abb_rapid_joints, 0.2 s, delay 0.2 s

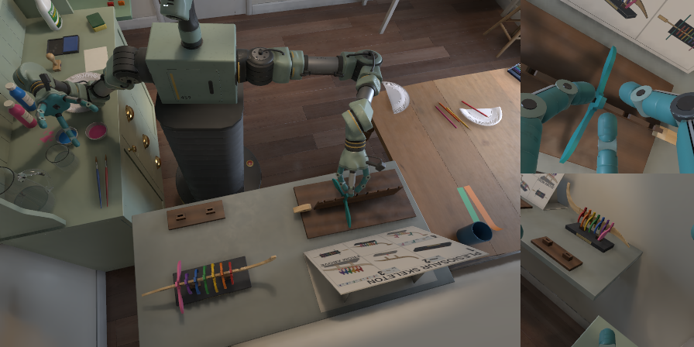R joints -19 40 78 136 -81 91 -127, 266 -360 261, 74 67 -7, 65 -74 -18, 142, tips 0 -82 147, 71 41 147, -71 41 147. L joints 94 95 -83 120 -130 82 -15, 439 514 142, 59 10 -80, 77 -37 52, 24, tips 0 21 147, 18 -10 146, -17 -10 146. Torso joints 375. Base. Camera 796 158 1017, -43 6 -90, 3 100 5
T_ROB_R: MoveAbsJ [-19.3,39.8,78.4,136.3,-81.1,90.9,-127.4], vmax, fine, tool0;
T_ROB_R: g_MoveTo 142.1;
T_ROB_R: Set_thumb [0.0,-81.8,146.7];
T_ROB_R: Set_index [70.7,40.8,146.7];
T_ROB_R: Set_middle [-70.7,40.8,146.7];
T_ROB_L: MoveAbsJ [93.5,94.7,-83.4,120.3,-130.4,81.8,-15.2], vmax, fine, tool0;
T_ROB_L: g_MoveTo 24.5;
T_ROB_L: Set_thumb [0.0,20.5,146.8];
T_ROB_L: Set_index [17.7,-10.3,146.3];
T_ROB_L: Set_middle [-17.3,-9.6,146.1];
Set_torso [374.6];
Set_base [0.0,0.0,0.0];

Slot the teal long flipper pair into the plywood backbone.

T_ROB_R: MoveAbsJ [-19.3,39.8,78.5,136.3,-81.1,90.9,-127.4], vmax, fine, tool0;
T_ROB_L: MoveAbsJ [92.7,95.0,-84.1,120.7,-130.8,80.2,-14.2], vmax, fine, tool0;
T_ROB_L: Set_thumb [0.0,20.4,146.7];
T_ROB_L: Set_index [17.0,-10.2,146.6];
T_ROB_L: Set_middle [-17.6,-9.7,146.2];
Set_base [0.0,-0.1,0.0];
